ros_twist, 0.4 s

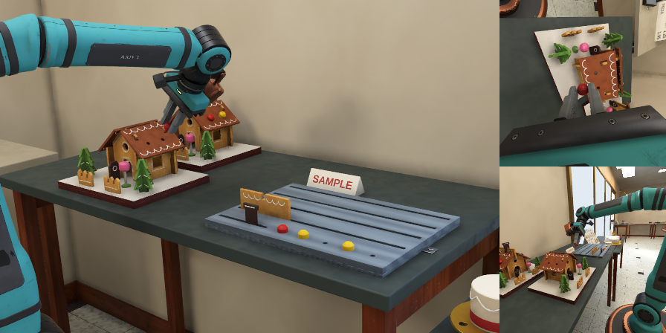R 479 136 169, -16 59 -79, -20 77 61, 21. Camera -232 -1210 474, 55 79 -27, 81 -58 -4

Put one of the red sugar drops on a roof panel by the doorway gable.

twist: {linear: {x: -0.019, y: 0.121, z: -0.055}, angular: {x: 0.04, y: -0.01, z: 0.00}}
gripper: {position: 0.020}
